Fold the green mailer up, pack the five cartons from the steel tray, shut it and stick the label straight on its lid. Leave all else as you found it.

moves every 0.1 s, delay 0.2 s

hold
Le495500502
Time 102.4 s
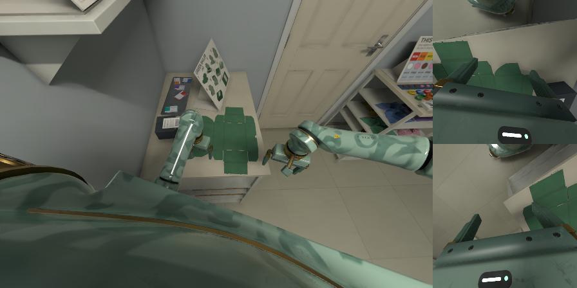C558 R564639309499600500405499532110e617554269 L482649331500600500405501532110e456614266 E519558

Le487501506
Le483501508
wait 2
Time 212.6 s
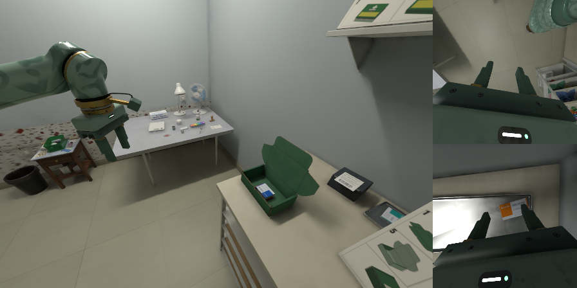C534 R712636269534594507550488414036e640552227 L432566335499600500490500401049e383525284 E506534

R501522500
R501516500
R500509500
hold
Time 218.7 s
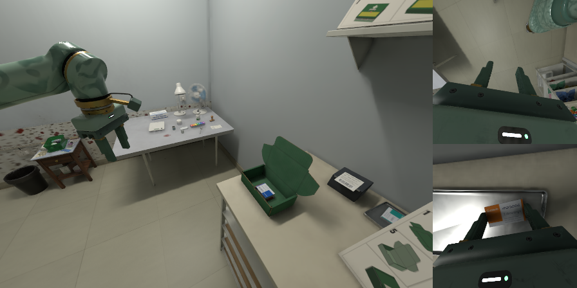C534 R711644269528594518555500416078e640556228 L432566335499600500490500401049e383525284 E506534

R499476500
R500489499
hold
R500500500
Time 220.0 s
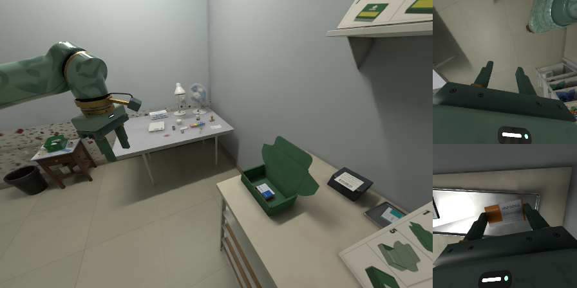C534 R706619277525595518560499420078e641546220 L432566335499600500490500401049e383525284 E506534

R468441542498495502500
R465451539498493502500
R461461535498490503500
R455467534497486503500
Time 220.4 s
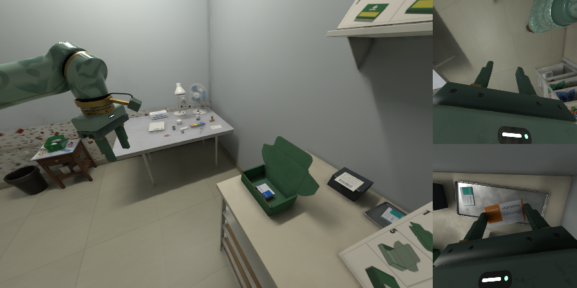C534 R691590296520596518567499426078e641545226 L432566335499600500490500401049e383525284 E506534

R447471534496484503500
R440473533496485503500e498495523
R435476531496485503500e497492523
R433479528496484504500e495494525
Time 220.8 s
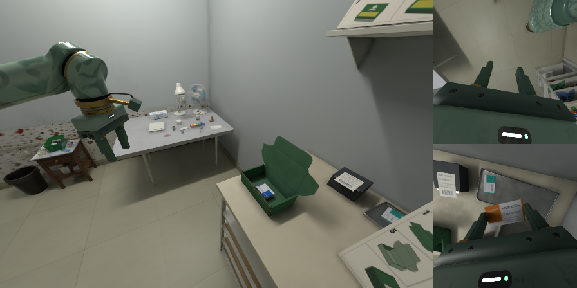C534 R670577309514598516581498442078e640544235 L432566335499600500490500401049e383525284 E506534

R433485525496484504500e494497526
R433491521497484503500e494498525
R433498517498484502500e495499519
R433505513499485502500
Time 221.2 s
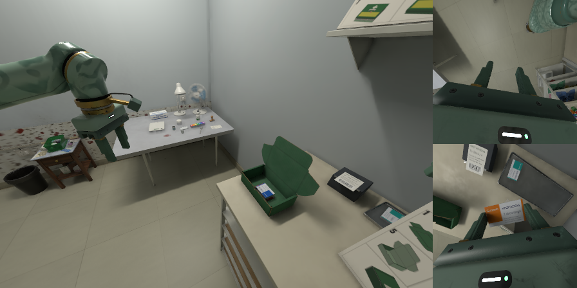C534 R645570319508599514591499459078e638542245 L432566335499600500490500401049e383525284 E506534

R433513510499485502500
R432519508499485502500
R432523508499485501500
R432524508500486501500
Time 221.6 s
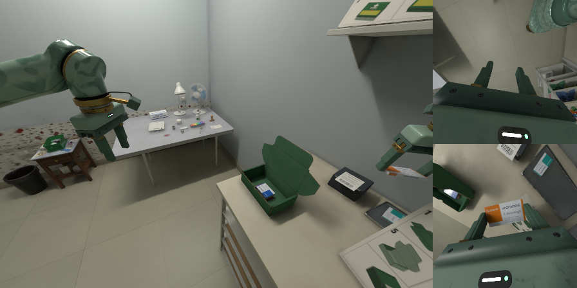C534 R617572324504599514598499480078e635543252 L432565335499600500490500401049e383524284 E506534

R429527508500486501500
R427530508500486501500
R429532509499486501500
R436534512500486501500e470524535
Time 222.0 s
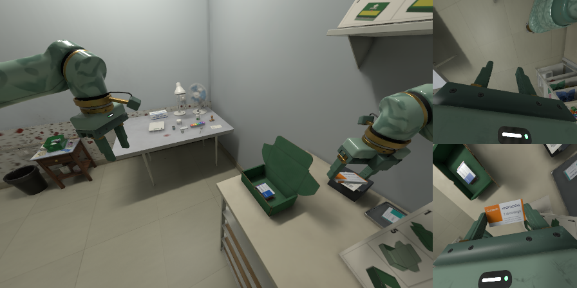C534 R588583327501599514600499500078e628549266 L432565335499600500490500401049e383524284 E506534

R454535519502486502500
R471535528504487502500
R482534548506488503500
R487534564509488503500
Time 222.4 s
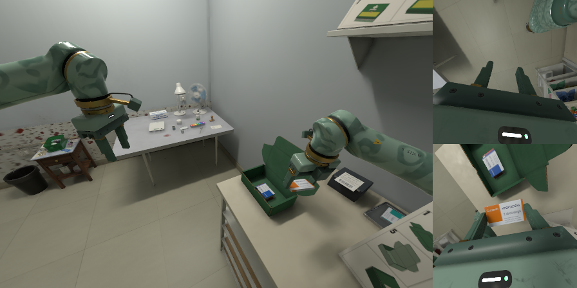C534 R566598335497599515598500520078e617559278 L432566335499600500490500401049e383525284 E506534

R490537564511488503500
R493540552511489503500
R496553530508492502500
R499563510
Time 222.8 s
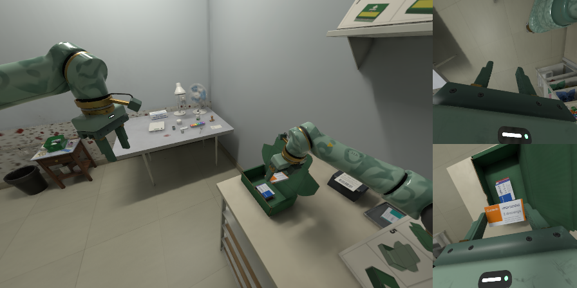C534 R560613359490596525593500536078e605568286 L432566335499600500490500401049e383525284 E506534

R499556500
R499540498
R499523498
R500511499
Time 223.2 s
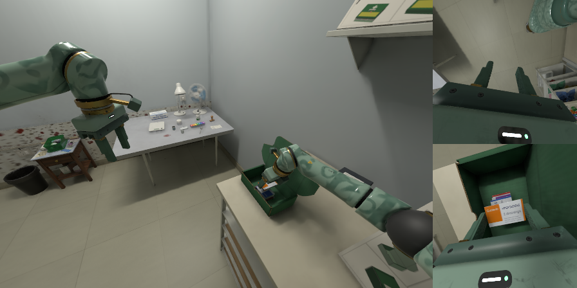C534 R559635365487595529591500540078e599578284 L432566335499600500490500401049e383525284 E506534

R500504499
hold
hold
R500501499500500500514 L500500500500500500526
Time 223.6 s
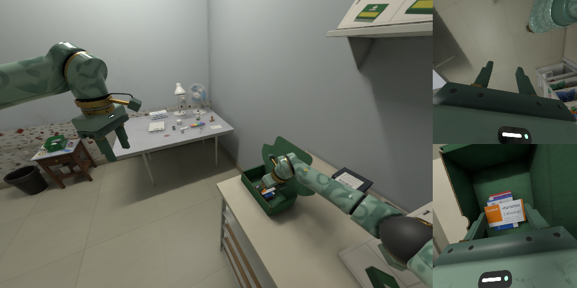C534 R559640365487595530592500540078e599580284 L432566335499600500490500401049e383525284 E506534

R500501499500500500513
hold
L500499499
R500486500e502497501 L497499499501491500500
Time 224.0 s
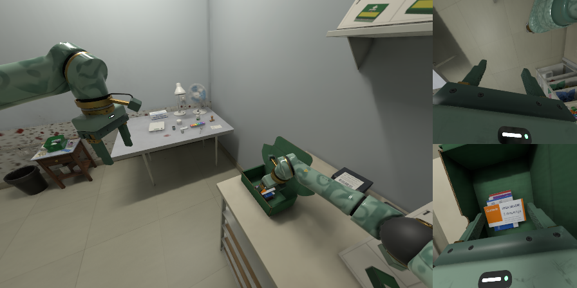C534 R559640365487595530592500540091e599580284 L432566335499600500490500401075e383525284 E506534

R500461500 L493500500503476499500
R499441500 L485501500505466498500
R497433499 L475501500505462498500
R489434497499500500500 L465503500505462498500
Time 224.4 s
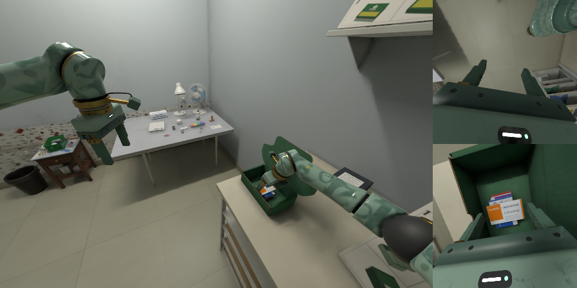C534 R559629365487594530591500540091e602574285 L430566335500600502513502401075e381527281 E506534

R476438495 L458503500505462498500
R460440492 L451503499505462498500
R447441488 L447504499505462498500
R437442485499500500500 L443504499505462498500
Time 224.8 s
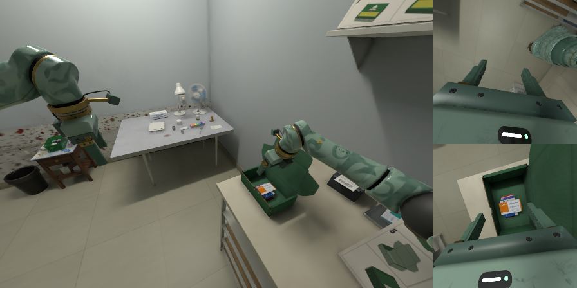C534 R552602363487595530591500540091e601560290 L414567335499600510565508424075e373532271 E506534

R430444484 L441504499505462499500
R426447484 L441504500505462499500
R426451483 L442504500505462499500
R430457483 L445504499505463499500
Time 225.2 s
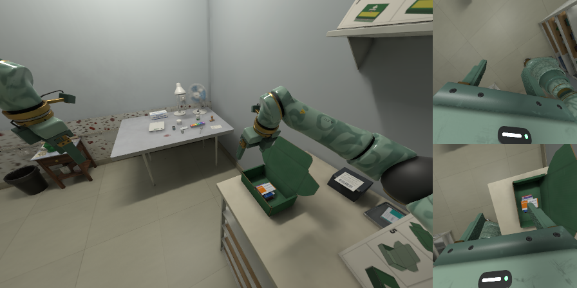C534 R525578357487595529591500540091e584544299 L390569335495599515596509473075e368538261 E506534

R435462484 L449504498505463499500
R445469487 L455503499505462499500
R458477490 L462502499505462499500
R473485493 L471501499505462499500
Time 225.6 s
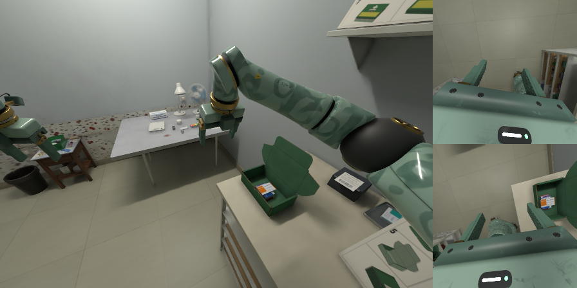C534 R496560350488595528591499541091e560530301 L367571335488598517595506529075e367540257 E506534

R488492496500500500500 L480501499505462499500
R497497499 L489500500504471499500
L496499500502486500500
hold
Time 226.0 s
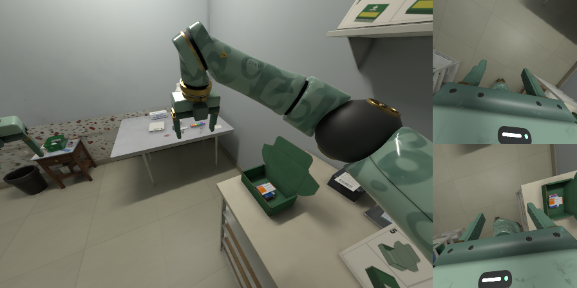C534 R485555347488595528591499540091e552527299 L355572334481597515562500578075e367541257 E506534

hold
hold
B500500497
B500501492
B500503486
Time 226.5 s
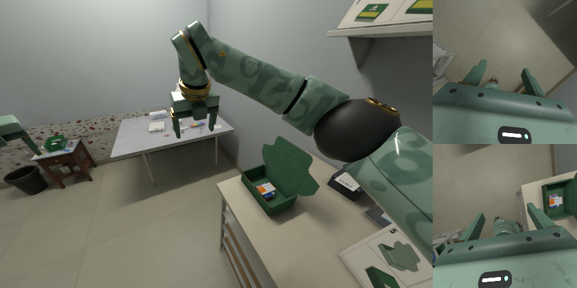C534 R485555347488595528591499541091e552527299 L355572334480597515560500580075e367541257 E506534

B500504481
B500504475
B500505470
B500506464
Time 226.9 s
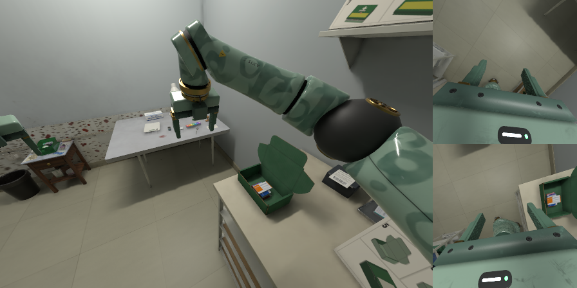C534 R486555347488595528591499541091e552527299 L355572334480597515560500580075e367541257 E506534

B500507459
B500509453
B500510449
B500510445
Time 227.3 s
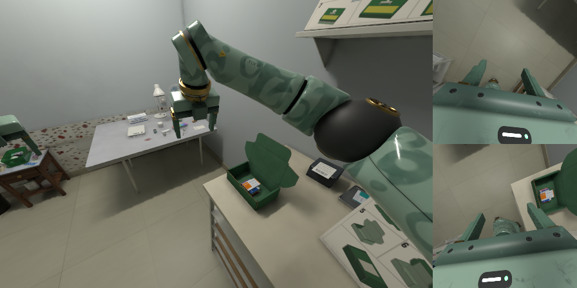C534 R485555347488595528591499541091e553527298 L355572334480597515560500580075e367541260 E506534

B501510440
B501511436
B500512432
B500513428
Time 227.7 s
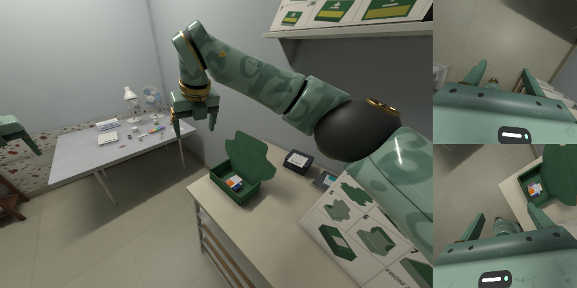C534 R485555347488595528591499541091e554527298 L355572335480597515560500580075e367541261 E506534

B501514426
B501514423
R500500500 B501514420
B501514418
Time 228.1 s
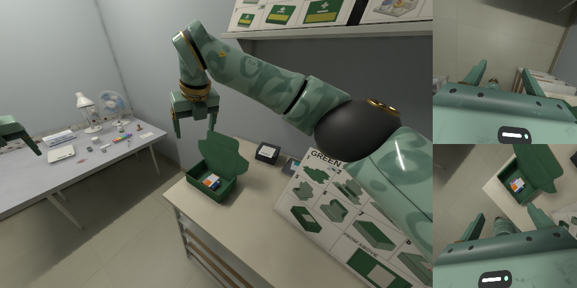C534 R485555347488595528591499541091e554527298 L355572334480597515560500580075e368541261 E506534

B500515417
B500515415
B501515414
B501515414
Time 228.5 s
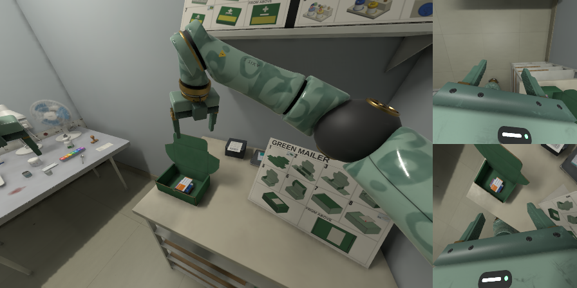C534 R485555347488595528591500541091e552527299 L355572334480597515560500580075e367541257 E506534

B501516413
B501516413
B501515415
B501515415
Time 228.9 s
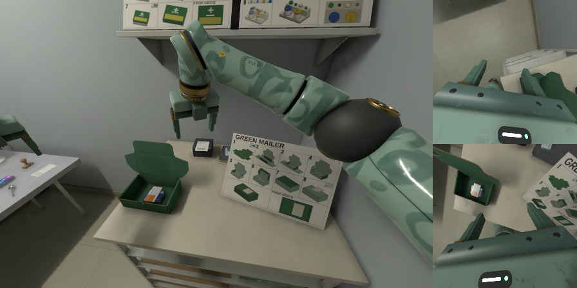C534 R485555347488595528591500541091e554527298 L355572334480597515560500580075e367541261 E506534

B501515417
B500514418
B500514421
L501499499 B501514423
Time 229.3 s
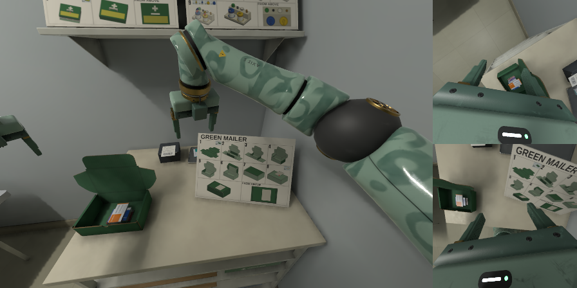C534 R485555347488595528591500541091e554527298 L355572334480597515560500580075e368541261 E506534

B501513426
B500513429
B500512432
B501511436
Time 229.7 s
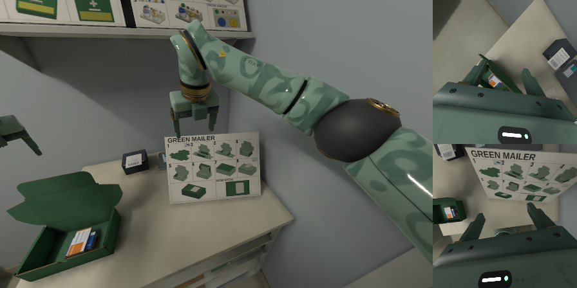C534 R485555347488595528591500541091e552527299 L355572334480597515560500580075e367541257 E506534

B501511441
B500510445
B500509449
B500508454
